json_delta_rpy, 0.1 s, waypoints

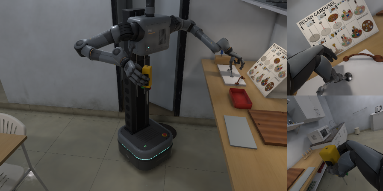R 473 -380 266, 71 51 -49, 61 -79 7, 36, tips 23 18 124, 26 71 125, 6 70 124, -14 68 121. L 479 546 86, 19 -7 -98, -74 -66 -10, 54, tips 17 -11 124, 27 -81 125, 6 -83 125, -13 -40 66. Base. Camera 1213 -1020 702, -67 56 -48, 64 77 -1

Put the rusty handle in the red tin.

{"right": {"position": {"x": -0.7, "y": 0.6, "z": 0.2}, "rotation": {"roll": 0.2, "pitch": -0.1, "yaw": -0.4}, "grip": 0.22, "thumb": {"thumb_x": 1.5, "thumb_y": 30.3, "thumb_z": -9.2}, "index": {"index_x": -1.0, "index_y": -17.4, "index_z": -4.7}, "middle": {"middle_x": 0.0, "middle_y": -8.7, "middle_z": -3.0}, "ring": {"ring_x": 0.0, "ring_y": -4.5, "ring_z": -0.8}}, "left": {"position": {"x": 33.2, "y": -25.9, "z": -0.1}, "rotation": {"roll": -0.4, "pitch": -4.5, "yaw": -8.0}, "grip": 0.56, "thumb": {"thumb_x": 0.0, "thumb_y": 2.0, "thumb_z": 0.0}, "index": {"index_x": 0.0, "index_y": 0.8, "index_z": -0.1}, "middle": {"middle_x": 0.0, "middle_y": 1.0, "middle_z": 0.0}, "ring": {"ring_x": 0.0, "ring_y": 0.0, "ring_z": 0.1}}, "base": {"forward": 0.3, "left": 0.2, "turn_left": 0.0}}
